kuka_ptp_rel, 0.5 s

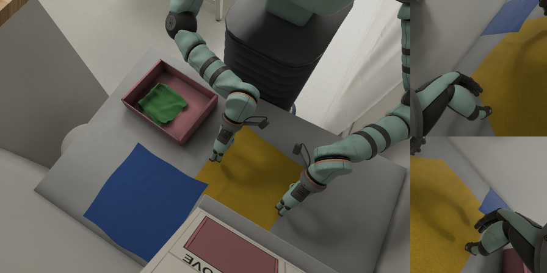R joints 48 6 -65 80 37 -98 108, 454 67 829, 0 0 -100, 100 -3 0, 33, tips 13 17 105, 18 63 105, 3 63 105. L joints 15 43 -23 101 47 -69 47, 475 294 831, 0 0 -100, -100 9 0, 33, tips 13 -17 104, 17 -63 105, 4 -63 105. Torso joints 315. Base. Camera 674 181 1598, -28 -23 -93, -57 82 -3

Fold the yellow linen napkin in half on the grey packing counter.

R: PTP_REL {A1 -0.31, A2 0.17, A3 -0.36, A4 -0.30, A5 -0.55, A6 0.84, A7 -0.10}
R: GRIP(33.8)
L: PTP_REL {A1 0.11, A2 -0.65, A3 -0.37, A4 -0.76, A5 -0.80, A6 0.56, A7 -0.19}
L: GRIP(33.7)
